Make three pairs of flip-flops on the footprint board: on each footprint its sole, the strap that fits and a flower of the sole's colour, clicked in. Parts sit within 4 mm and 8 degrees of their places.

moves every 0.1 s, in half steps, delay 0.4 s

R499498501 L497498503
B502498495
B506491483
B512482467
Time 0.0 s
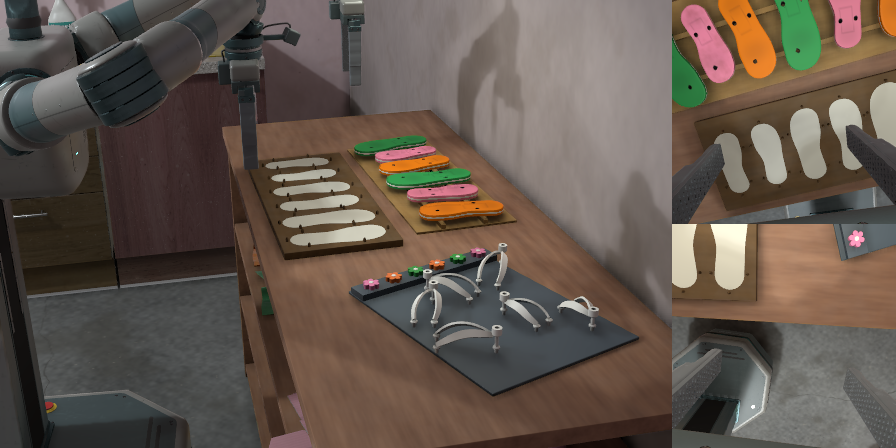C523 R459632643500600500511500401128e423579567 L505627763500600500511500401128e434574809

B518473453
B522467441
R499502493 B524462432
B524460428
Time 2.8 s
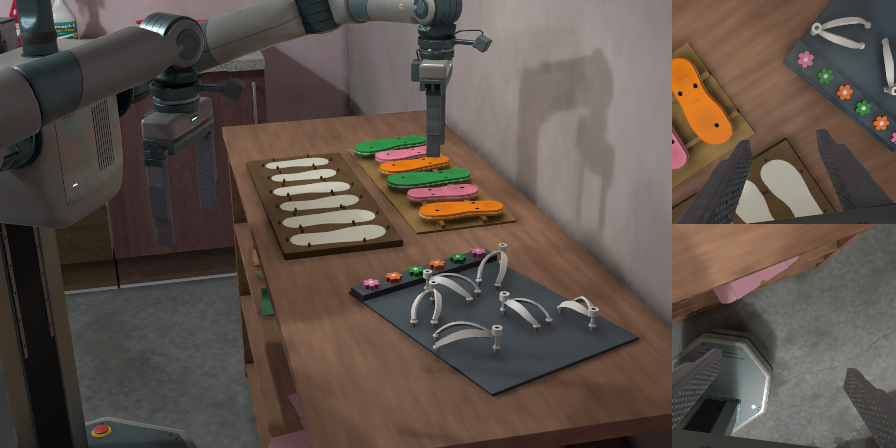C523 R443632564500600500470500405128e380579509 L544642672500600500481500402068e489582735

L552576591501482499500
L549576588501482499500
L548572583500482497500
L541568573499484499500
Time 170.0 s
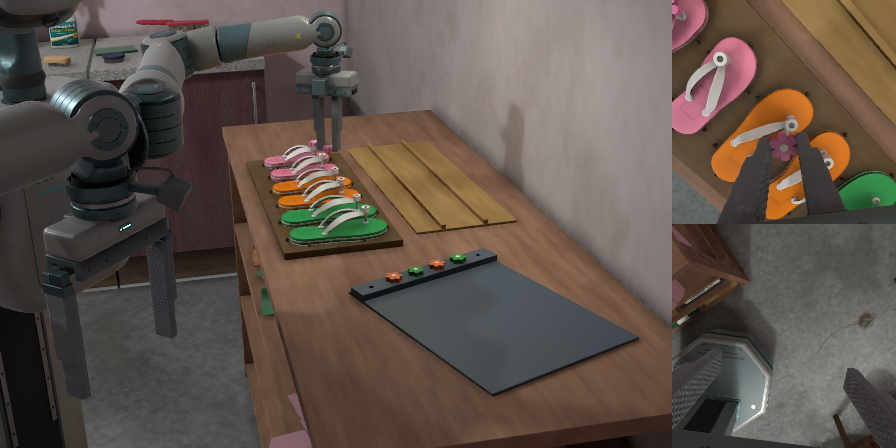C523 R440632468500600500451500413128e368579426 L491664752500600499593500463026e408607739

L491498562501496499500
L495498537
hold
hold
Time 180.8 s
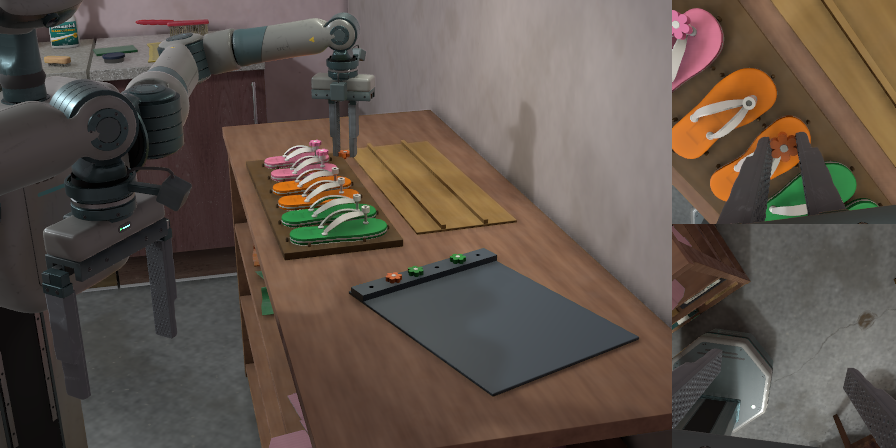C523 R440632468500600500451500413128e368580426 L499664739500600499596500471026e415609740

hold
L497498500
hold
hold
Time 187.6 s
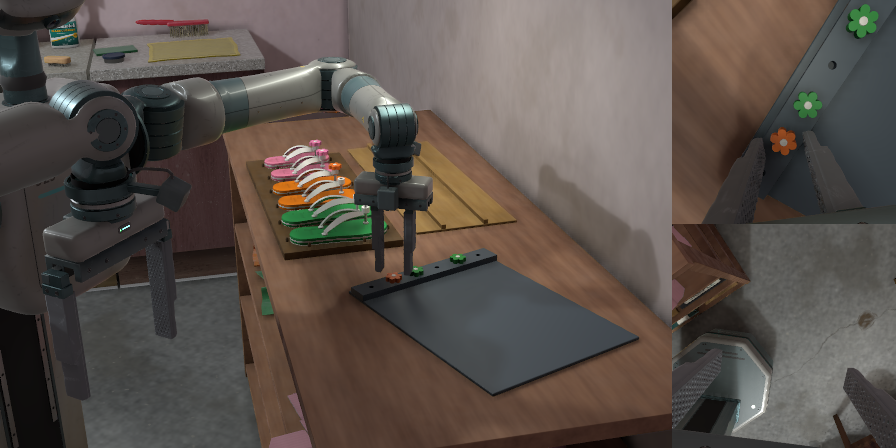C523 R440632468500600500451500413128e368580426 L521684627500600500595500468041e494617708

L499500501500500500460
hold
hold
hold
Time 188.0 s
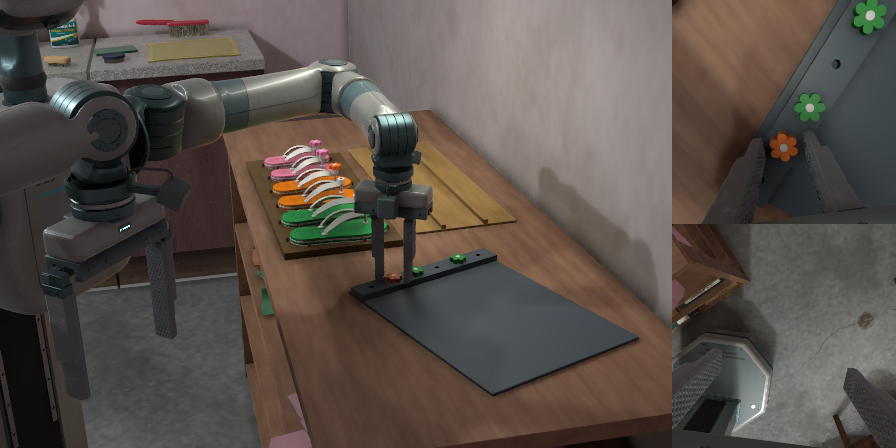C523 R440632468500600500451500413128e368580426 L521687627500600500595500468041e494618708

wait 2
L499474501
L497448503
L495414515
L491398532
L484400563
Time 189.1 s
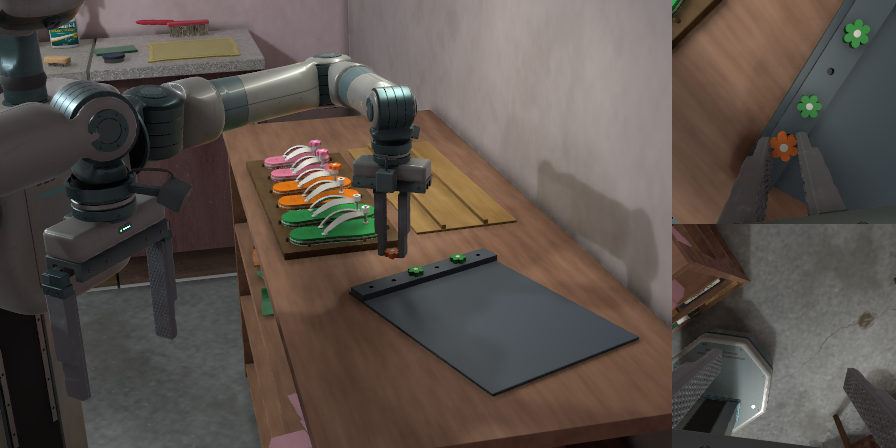C523 R440632468500600500451500413128e368580426 L520673630500600500595500468026e492615710

L470494637
L468496638501498499500
L470498637e371488556
L468498638e379496544
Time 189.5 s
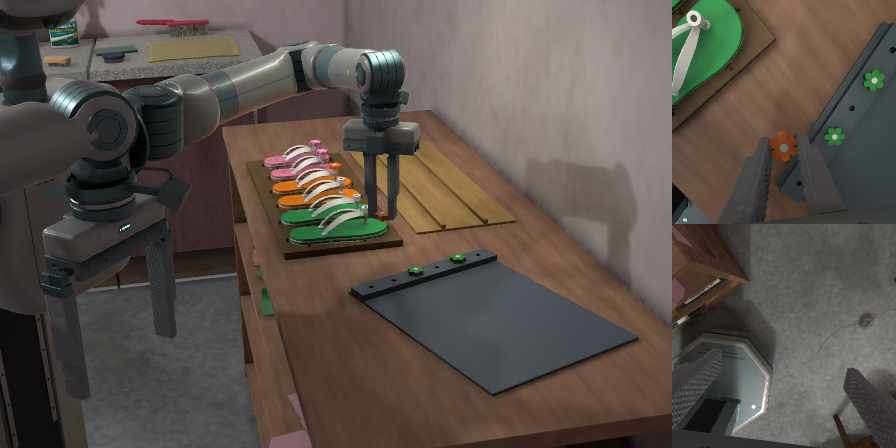C523 R440632468500600500451500413128e368580426 L516664649500600499595500468026e478611721

L470498637e382496536
L468498638e388494528
L468500638501498501500e395492521
L470498637e404498516
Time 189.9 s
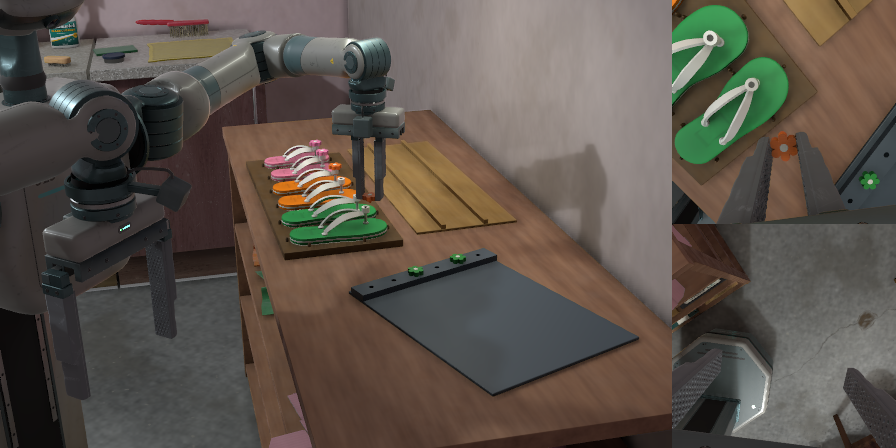C523 R440632468500600500451500413128e368580426 L511664673501600499595499468026e456608733

L470498637
L470498634
L470498631
L472498619e443502502
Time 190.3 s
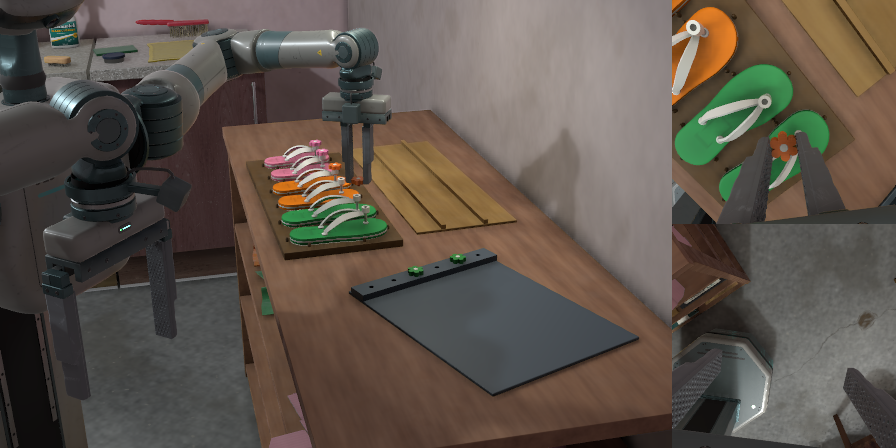C523 R440632468500600500451500413128e368580426 L506664696500600499595500469026e435607738

L476498605
L481498581
L485498559
L491498535
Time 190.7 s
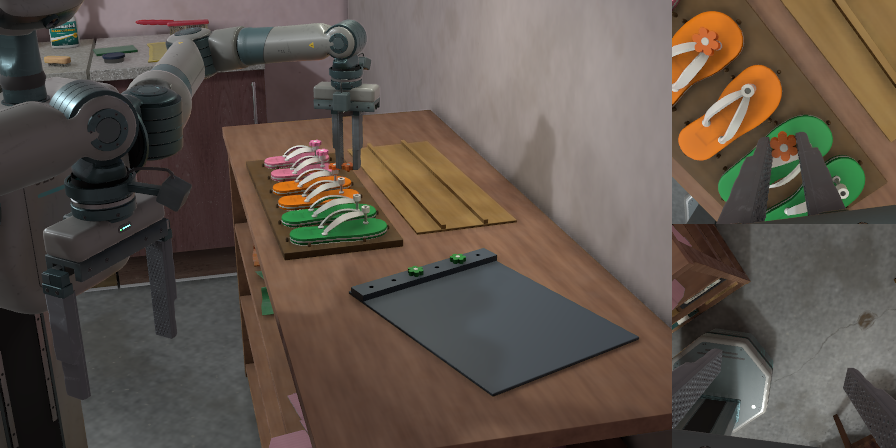C523 R440632468500600500451500413128e368580426 L501664719500600499595500469026e421607740

L493496517
hold
hold
hold
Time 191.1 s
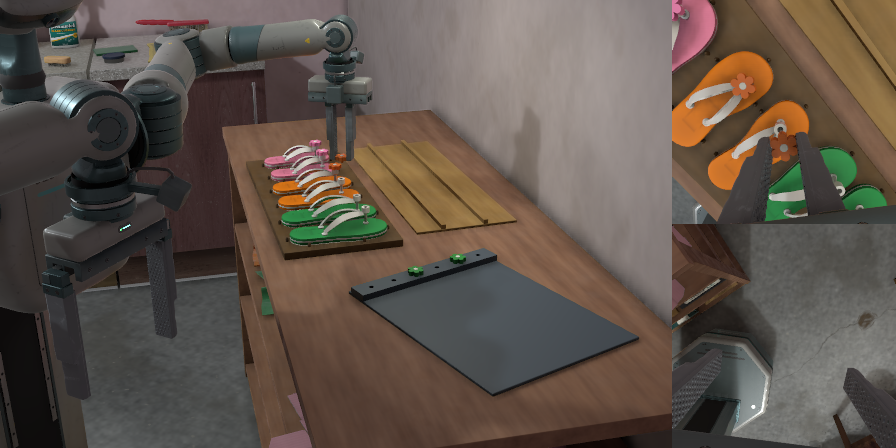C523 R440632468500600500451500413128e368580426 L498664732500600499595500469026e415607740

L497510494
L496524493
L496536493
L497538494
L497536497e496516501
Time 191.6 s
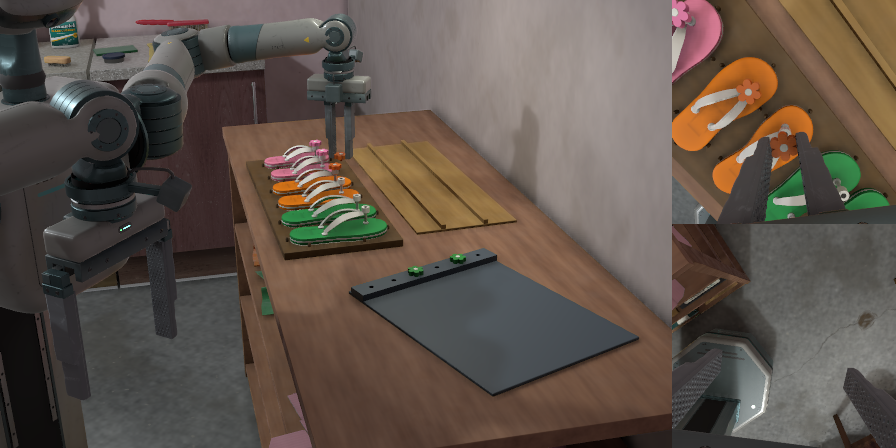C523 R440632468500600500451500413128e368580426 L498664733500600500595500469026e414606740

L499532499
L497528500
L497526500
L497524500
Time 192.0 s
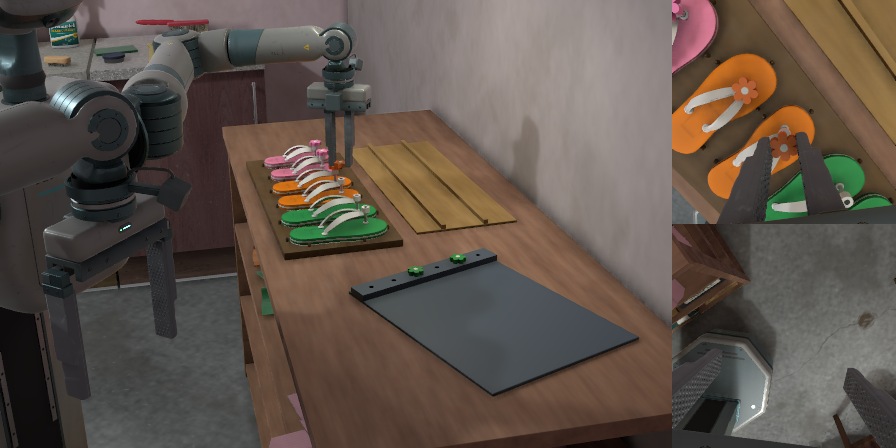C523 R440632468500600500451500413128e368580426 L498669732500600500595500469026e413607740

L497524500
hold
L497518500
hold
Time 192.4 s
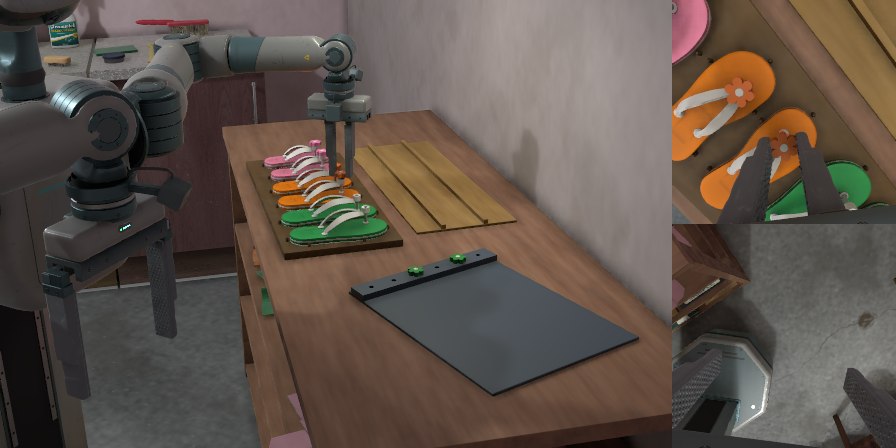C523 R440632468500600500451500413128e368579426 L498674732500600500595500469026e413609740

hold
L497510500
L497502500500500500511
L497500500
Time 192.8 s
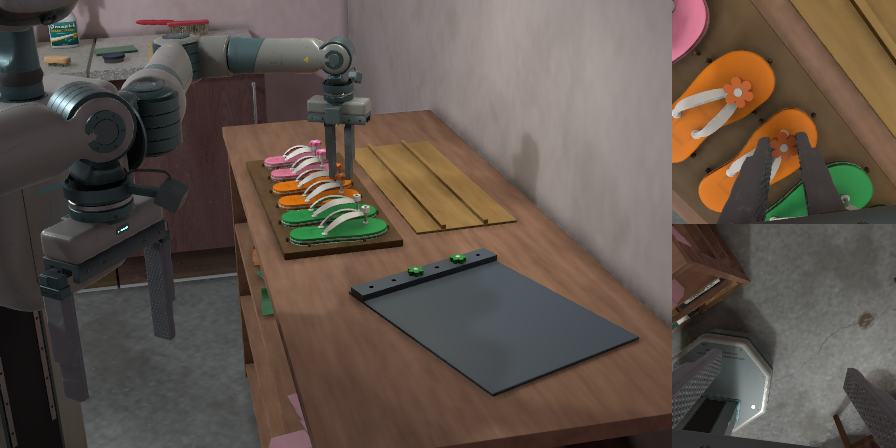C523 R440632467500600500451500413128e368579426 L498675732500600500595500469026e413609740

hold
L497492500
hold
hold
hold
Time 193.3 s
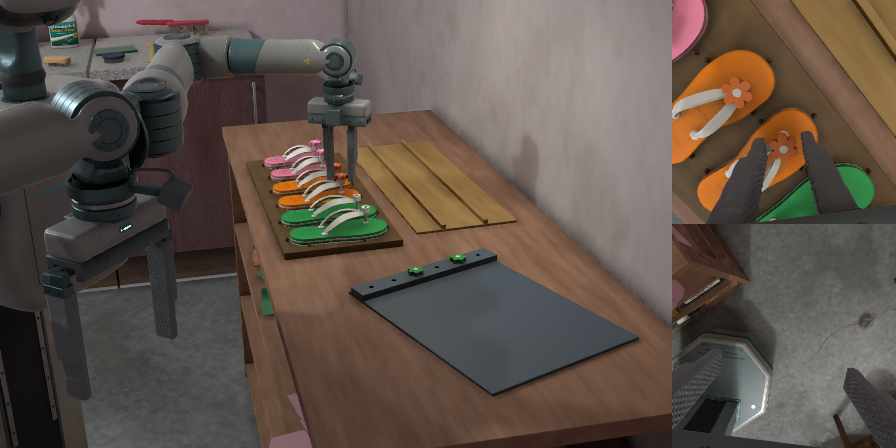C523 R441632468500600500451500413128e368579426 L498676732500600500595500469037e413609740

L500478497
L506462489
L521452463500502500500
L538458434500504500500e554498500
L553470407500506500500
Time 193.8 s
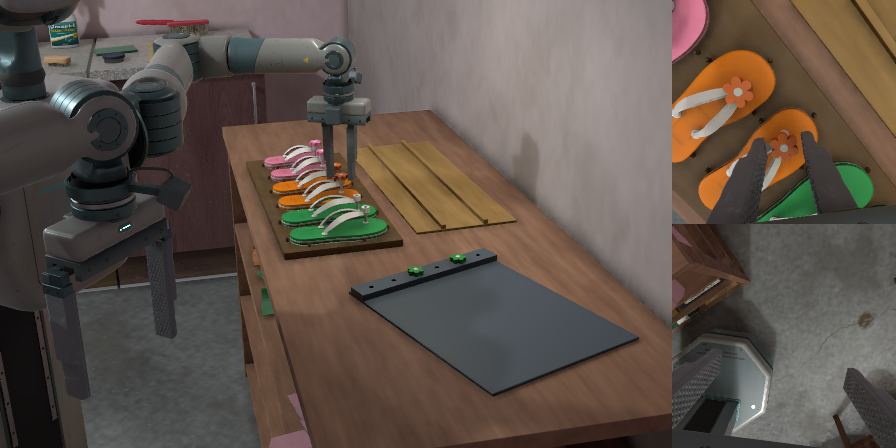C523 R440632468500600500451500413128e368579426 L498675732500600500595500469037e413609740

L566482390500508500504
L570492381500510500500
L572496377500510500500e613506485
L572498377500510500500
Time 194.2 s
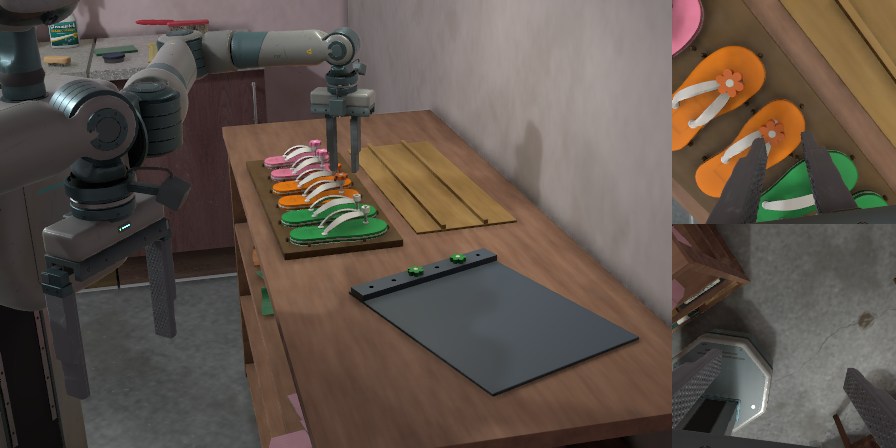C523 R440632468500600500451500413128e368579426 L501669727500600500595500468037e417607740

L572498377499510499500
L572498377497510500500
L572498377497510500500
L574496375499510499500
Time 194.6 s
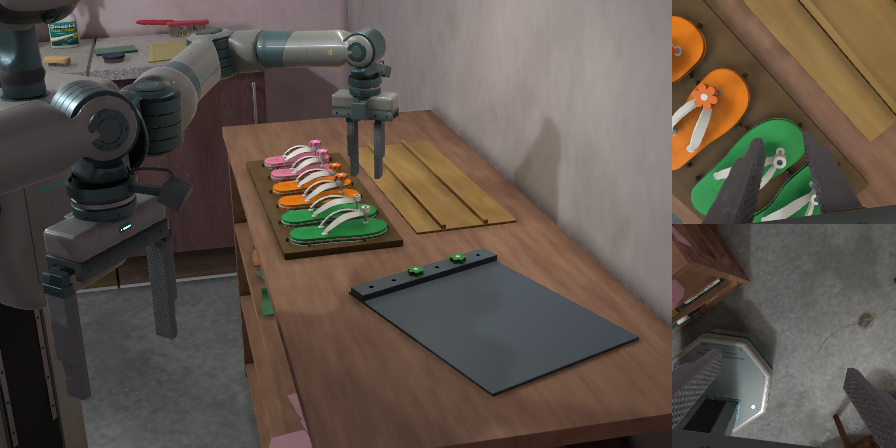C523 R441632468500600500451500413128e368579426 L513667709500600501593500463041e434607739

L572498377500510500500
L572498377500510500500
L572498377499510499500
L571504378499510499500
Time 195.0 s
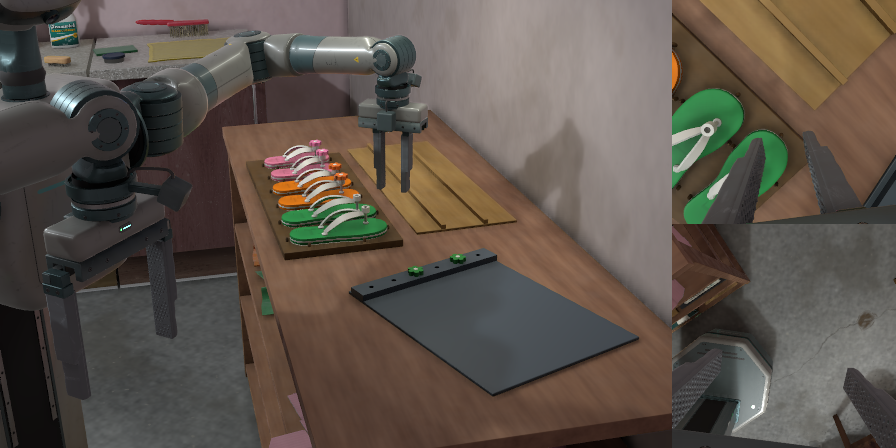C523 R440632468500600500451500413128e368579426 L526667688500600500591500458041e455608733

L569512382500510497500
L560528399499510499500
L546540419
L527546449499504499500
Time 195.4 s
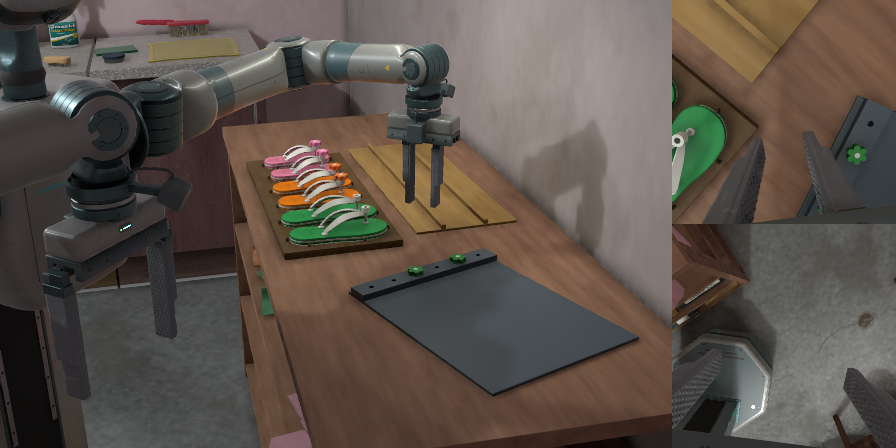C523 R441632468500600500451500413128e368579426 L537667670499600500589501454041e476610723

L513544472
L505530490
hold
hold
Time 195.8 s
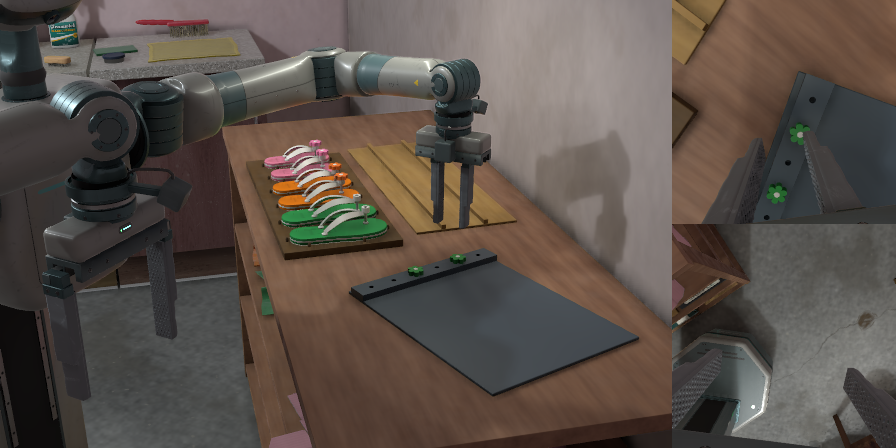C523 R441632467500600500451500413128e368579426 L550671649499600500586501448041e491612711

hold
L497498500
hold
L497504500e504496496
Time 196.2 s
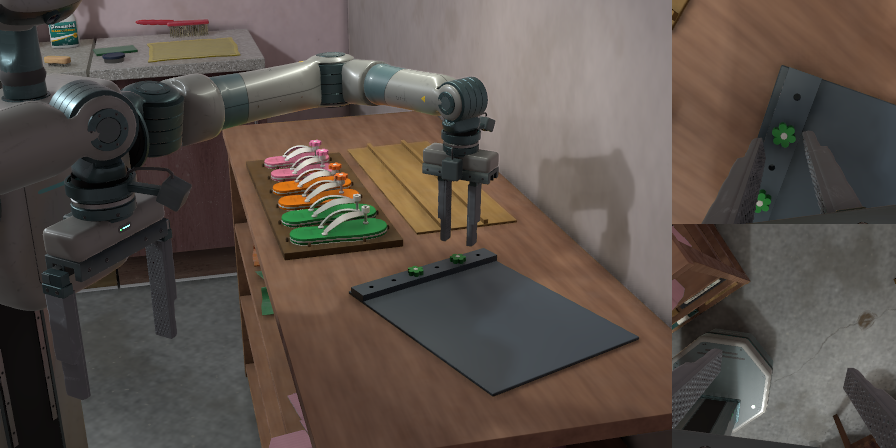C523 R440632468500600500451500413128e368579426 L552677646500600500585500448041e494614708

L497516500500502500500e504498496
L497530500
L497538500
L499538501
L499532501
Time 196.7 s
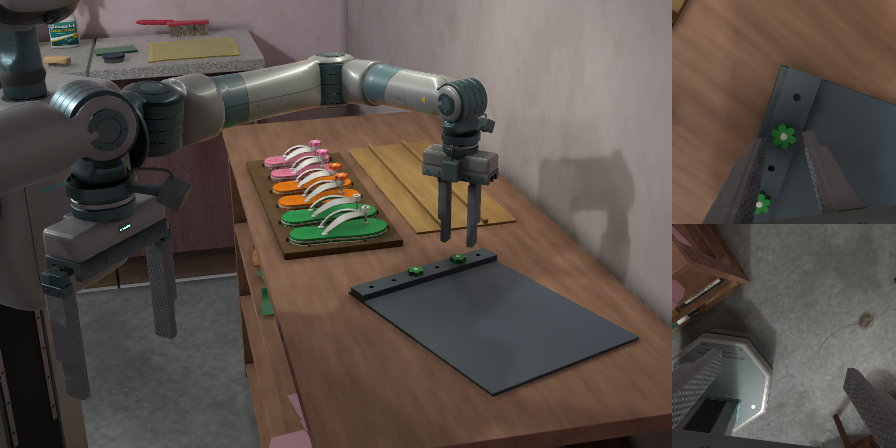C523 R440632468500600500451500413128e368579426 L552678646500600500585500448041e494614708

L497522500
L497512500
hold
hold
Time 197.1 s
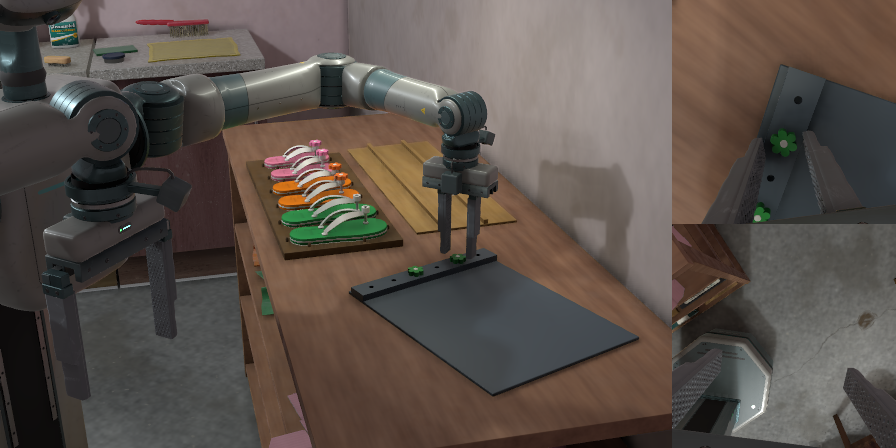C523 R440632468500600500451500413128e368579426 L552684646500600500585500447041e494615708

L497498500501500499460
hold
hold
hold
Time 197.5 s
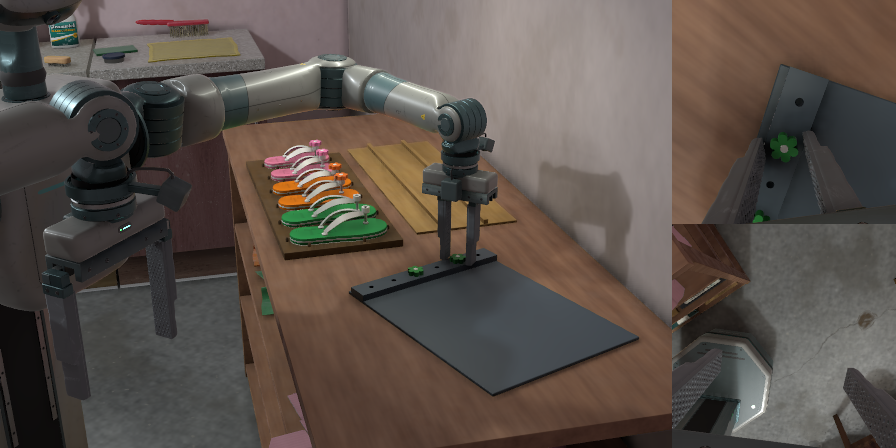C523 R440632468500600500451500413128e368579426 L552687646500600500585500447041e494615708

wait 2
L499472501
L497444503500502500500
L489410512500510500500
L477394526500520500500
